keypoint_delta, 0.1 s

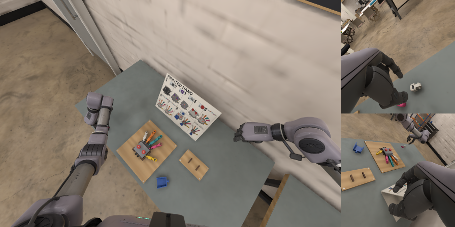R 331 544 97, 0 100 0, -98 0 20, 13, tips 15 27 124, 22 67 126, 5 44 74, -11 40 66, -27 38 59. L -514 760 264, 0 100 0, 68 0 74, 17, tips 15 -24 124, 22 -69 125, 5 -44 74, -11 -40 66, -27 -38 59. Base. Camera 843, 0 92 39, 100 0 0

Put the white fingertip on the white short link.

R498501499504500498495500500t500500500i500500500m500500500r500500500l500500500 L497500498501499501501499501t500500500i500500500m500500500r500500499l500500500 B499501500
